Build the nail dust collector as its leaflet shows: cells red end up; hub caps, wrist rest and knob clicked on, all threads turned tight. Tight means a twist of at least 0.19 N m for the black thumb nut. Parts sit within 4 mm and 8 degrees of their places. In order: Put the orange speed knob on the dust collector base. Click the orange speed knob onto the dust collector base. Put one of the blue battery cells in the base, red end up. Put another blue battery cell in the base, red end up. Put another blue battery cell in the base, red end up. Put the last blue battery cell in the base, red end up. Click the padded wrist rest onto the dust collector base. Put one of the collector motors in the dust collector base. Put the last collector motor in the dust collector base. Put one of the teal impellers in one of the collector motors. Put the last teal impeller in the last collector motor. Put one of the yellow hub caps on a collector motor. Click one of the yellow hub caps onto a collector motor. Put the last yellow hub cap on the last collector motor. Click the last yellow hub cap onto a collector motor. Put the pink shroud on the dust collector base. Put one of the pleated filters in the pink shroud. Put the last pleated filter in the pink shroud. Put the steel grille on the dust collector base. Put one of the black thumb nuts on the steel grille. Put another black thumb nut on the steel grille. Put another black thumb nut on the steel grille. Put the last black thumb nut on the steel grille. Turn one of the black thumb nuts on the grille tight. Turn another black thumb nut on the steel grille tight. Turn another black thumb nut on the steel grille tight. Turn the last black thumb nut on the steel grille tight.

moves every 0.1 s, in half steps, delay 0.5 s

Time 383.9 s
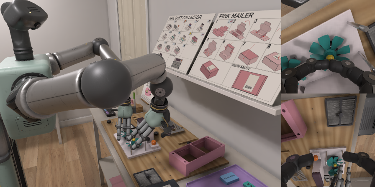C519 R509616434491597523407500463046t500468629i523600632m500531631r477600631e481535353 L476642503500600500515500599000t500509628i523414641m500496630r477410639e440540560

Lr500501500
L496512502r500503501
L496500502i500501500r500505503
L496494502r500505502
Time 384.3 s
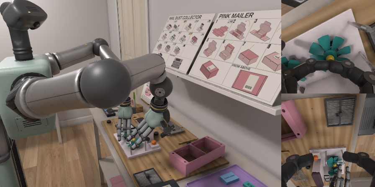C519 R509616434491597523407500463046t500468629i523600632m500531631r477600631e481535353 L476643502501600500515499599000t500509626i523421644m500496628r477416643e440541560

Lr500504502
L495498501
hold
hold
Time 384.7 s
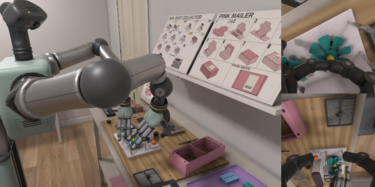C519 R509616434491597523407500463046t500468629i523600632m500531631r477600631e481535353 L476643502500600501515499599000t500509627i523422645m500496628r477418643e440541560

hold
Rt500499500i500504497
Rt500494507i500499501m500506506r500499501
Rt500480515i500489508m500520514r500490507
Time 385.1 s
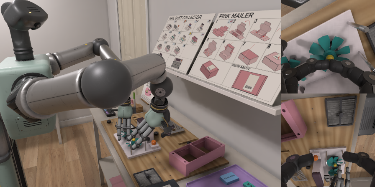C519 R509616434491597523407500463046t500468629i523600632m500531631r477600631e481535353 L475642503500600500515500599000t500509628i523423645m500496630r477422645e440540560

Rt500466516i500480513m500530515r500483511
Rt500466511i500479513m500532511r500477513
Ri500482509r500482509
Rt500485499m500510501 Lt500496498m500507496
Rm500507499 Lm500506496
